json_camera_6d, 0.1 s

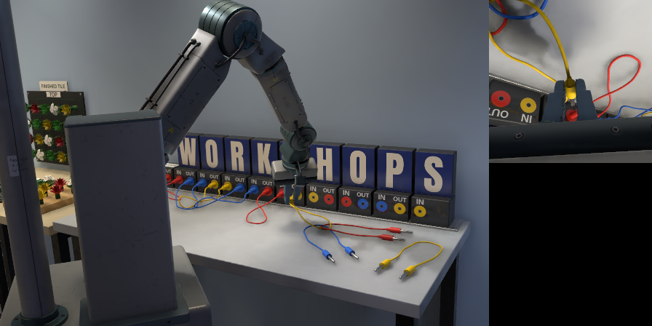R 125 94 1395, -1 75 66, -99 8 -12, 12. Base. Camera 1371, -5 -97 -23
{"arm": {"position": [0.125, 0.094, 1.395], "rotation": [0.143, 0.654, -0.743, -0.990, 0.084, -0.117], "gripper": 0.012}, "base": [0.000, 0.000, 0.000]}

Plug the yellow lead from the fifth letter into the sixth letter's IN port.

{"arm": {"position": [0.141, 0.096, 1.413], "rotation": [-0.170, 0.666, -0.726, -0.973, 0.001, 0.229], "gripper": 0.000}, "base": [0.000, 0.000, 0.000]}
